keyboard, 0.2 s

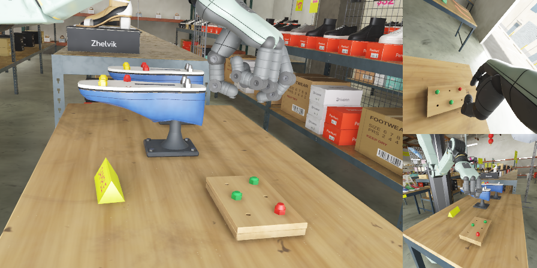R 75 112 562, -2 100 0, 90 2 -43, 16, tips 22 32 129, 23 81 130, 8 52 89, -14 48 79. Base. Camera 297, 2 29 96, 100 -6 0

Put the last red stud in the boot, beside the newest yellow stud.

> d32 f23 s23 q3
